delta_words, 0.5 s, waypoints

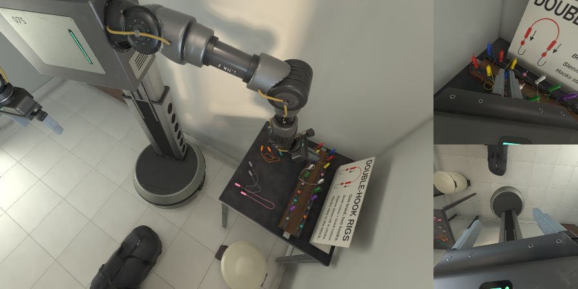R -532 500 355, 0 100 0, -97 0 25, 110. L 399 820 402, 83 54 -14, -16 -1 -99, 8. Base. Camera 1689, -2 87 49, 100 3 0

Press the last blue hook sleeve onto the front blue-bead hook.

R right 0 L down 14 tipaway 0 close 3
